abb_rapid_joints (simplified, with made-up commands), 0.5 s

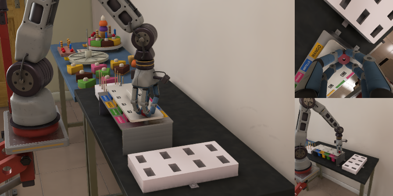R joints 28 12 128 0 40 112, 635 -190 141, 0 -1 -100, -76 -64 0, 5, tips 18 -10 146, 18 11 147, -18 11 146, -18 -11 146. Torso joints 413. Camera 222 -1509 698, 28 89 -35, 95 -31 -1
MoveAbsJ [28.0,12.1,127.8,-0.5,39.9,112.2], v10, fine, tool0;
g_MoveTo 5.1;
Set_thumb [18.4,-9.8,146.3];
Set_index [18.4,11.3,146.5];
Set_middle [-18.4,11.1,146.4];
Set_ring [-18.4,-11.0,145.6];
Set_torso [412.8];

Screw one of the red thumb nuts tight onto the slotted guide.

MoveAbsJ [28.0,12.0,127.8,-0.5,39.9,166.6], v10, fine, tool0;
g_MoveTo 17.4;
Set_thumb [18.5,-18.3,146.3];
Set_index [18.4,18.1,146.5];
Set_middle [-18.4,18.6,146.7];
Set_ring [-18.4,-18.7,146.4];
